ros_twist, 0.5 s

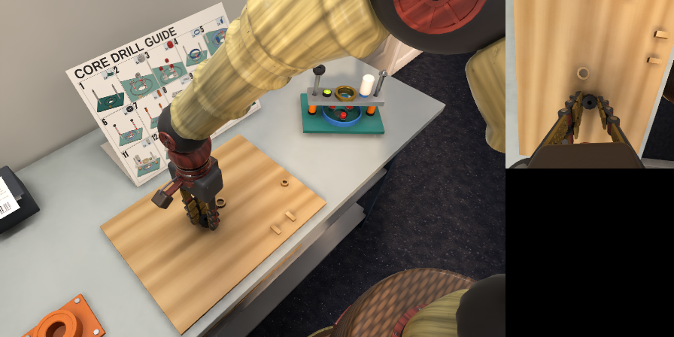R 529 106 37, 0 0 -100, -98 -17 0, 30. Camera 170 294 700, 46 -42 -78, -69 -72 -1

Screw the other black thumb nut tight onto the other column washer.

twist: {linear: {x: -0.006, y: -0.045, z: 0.177}, angular: {x: 0.00, y: 0.00, z: 0.72}}
gripper: {position: 0.020}
